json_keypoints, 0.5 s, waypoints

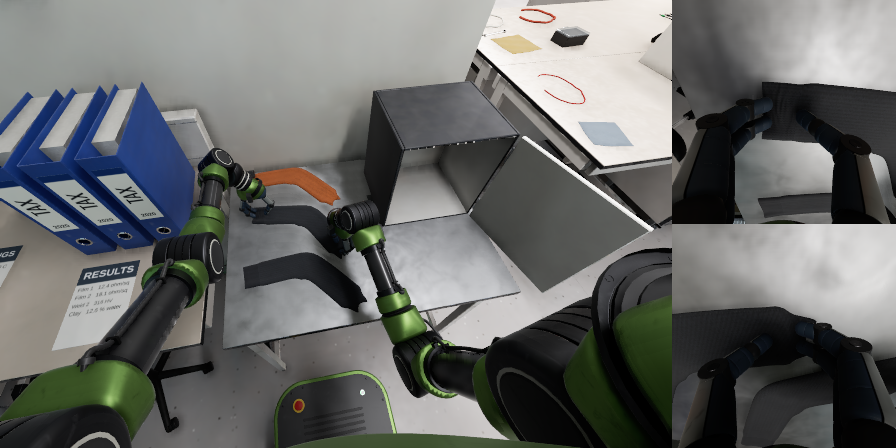R 543 -104 837, 0 0 -100, -88 -48 0, 25, tips 0 -22 145, 12 21 146, -12 21 146. L 721 153 838, 0 0 -100, -11 -99 0, 25, tips 0 22 145, 12 -21 146, -12 -21 146. Base. Head -10 55. Camera 104 -12 1595, 56 -10 -82, -17 -98 0
{"right": {"points": [543.2, -103.9, 957.3, 562.8, -93.4, 837.2, 523.4, -115.1, 837.3], "thumb": [0.0, -21.6, 145.4], "index": [11.5, 20.5, 146.0], "middle": [-11.5, 20.6, 146.2]}, "left": {"points": [720.9, 153.0, 957.9, 718.7, 130.6, 837.9, 723.7, 175.7, 837.9], "thumb": [0.0, 21.9, 145.1], "index": [11.5, -20.6, 146.1], "middle": [-11.5, -20.6, 146.1]}, "base": [0.0, 0.0, 0.000], "head": [-0.174, 0.961]}

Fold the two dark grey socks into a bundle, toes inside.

{"right": {"points": [549.3, -100.5, 952.3, 562.4, -93.4, 832.2, 535.2, -108.3, 832.4], "thumb": [0.0, -13.0, 145.1], "index": [11.5, 14.1, 146.6], "middle": [-11.5, 13.9, 146.9]}, "left": {"points": [719.5, 146.3, 953.8, 717.6, 130.5, 833.8, 721.0, 162.0, 833.8], "thumb": [0.0, 14.4, 145.2], "index": [11.5, -13.1, 146.1], "middle": [-11.5, -13.1, 146.0]}}
